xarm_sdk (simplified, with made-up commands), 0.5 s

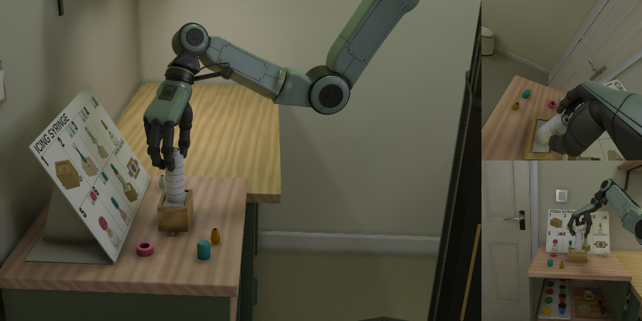R 559 337 160, -2 0 -100, 17 98 0, 49, tips 19 20 148, 30 88 150, 8 89 150, -13 50 71. Camera 100 1519 703, 23 -89 -40, -97 -26 1
arm.set_servo_cartesian([559.5, 337.2, 159.7, -180.0, -0.9, 170.0])
arm.set_gripper_position(364)
arm.move_thumb(19.3, 20.5, 148.4)
arm.move_index(30.4, 88.5, 149.7)
arm.move_middle(7.9, 89.3, 149.5)
arm.move_ring(-13.5, 50.0, 70.9)

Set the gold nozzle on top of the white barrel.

arm.set_servo_cartesian([525.6, 355.0, 191.8, -179.9, -0.4, 151.7])
arm.set_gripper_position(384)
arm.move_thumb(19.3, 19.9, 148.5)
arm.move_index(30.4, 91.5, 149.7)
arm.move_middle(7.9, 92.1, 149.5)
arm.move_ring(-13.5, 49.0, 79.0)
